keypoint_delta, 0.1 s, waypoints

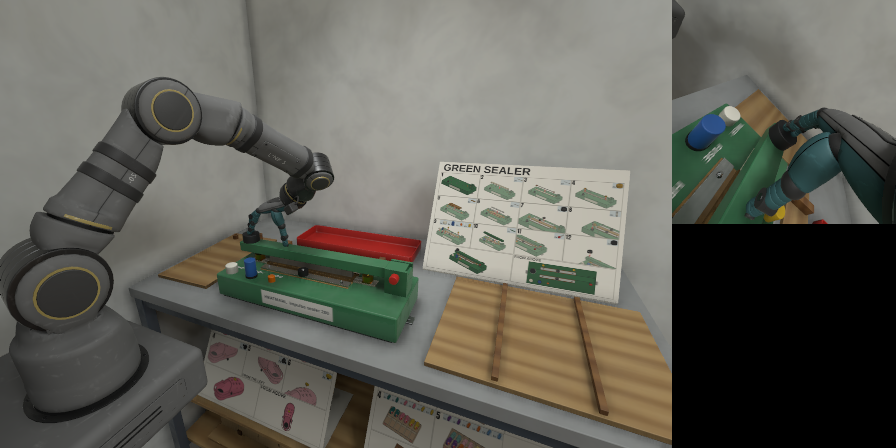R -174 307 763, -16 98 9, -88 -19 43, 81, tips 12 -11 103, 20 90 104, 6 93 103. Base. Camera 437, -1 34 94, 100 3 0

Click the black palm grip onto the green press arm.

R498508502503500496502503496t500500500i500499501m500494503 B500501500
